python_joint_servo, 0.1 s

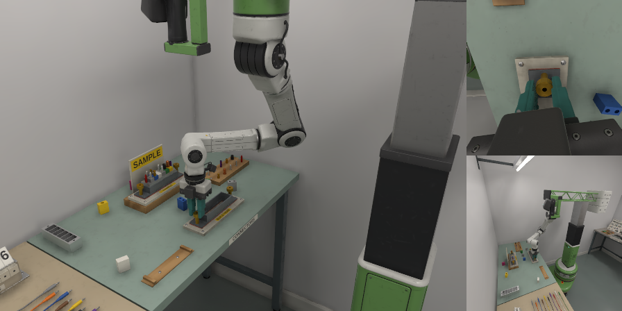R joints 96 42 -131 122 -150 91 127, 541 33 864, 0 0 -100, 99 13 0, 24. Torso joints 606. Base. Camera -170 939 1614, 48 -77 -43, -85 -53 -1
arm.servo_j([1.671, 0.725, -2.283, 2.122, -2.617, 1.591, 2.214])
arm.gripper.move(0.024)
torso.move(0.606)
base.move(0.000, 0.000, 0.000)

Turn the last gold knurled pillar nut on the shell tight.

arm.servo_j([1.674, 0.724, -2.284, 2.122, -2.618, 1.591, 2.219])
arm.gripper.move(0.051)
